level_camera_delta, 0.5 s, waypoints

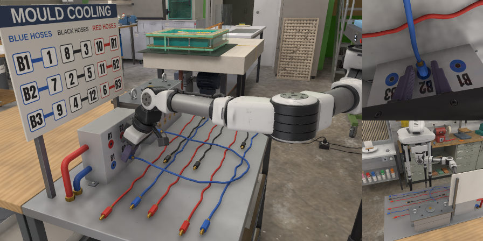R -172 437 781, -44 88 18, -38 -1 -93, 30. Base. Camera 489, -1 38 92, 100 2 0

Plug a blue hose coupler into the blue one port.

R507482495500499500496 B500500500
